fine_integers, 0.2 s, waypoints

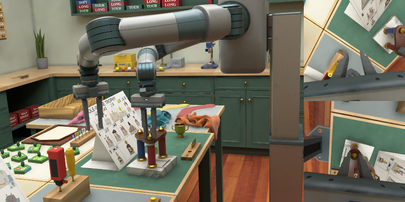R 399 181 173, 0 0 -100, 100 2 0, 24. L 583 300 237, 0 0 -100, -73 -69 0, 39. Base. Camera -126 1547 642, 34 -91 -22, -94 -34 -6
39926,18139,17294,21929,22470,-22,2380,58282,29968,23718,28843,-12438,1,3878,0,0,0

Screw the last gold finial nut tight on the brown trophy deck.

39975,18190,17377,25969,17647,-50,0,58271,30027,23668,28840,-12465,0,3878,-16,-46,0
